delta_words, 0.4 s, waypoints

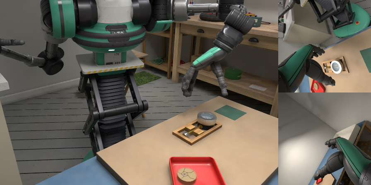R -361 148 617, 92 -11 -37, -37 -4 -93, 96, tips 15 -12 123, 21 106 124, 4 106 125, -13 107 122, -28 104 102. L 208 297 661, 4 91 -41, 86 -24 -46, 95, tips 16 9 124, 21 -102 126, 4 -102 125, -12 -102 122, -27 -98 105. Base. Camera 1248, 0 41 91, 100 -1 0

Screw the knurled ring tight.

R right 0 tipaway 0 L left 5 up 22 away 14 tipnear 14 ccw 15 tipleft 3 close 1t500500500i500500500m500500500r500500500l500498499 B500500500
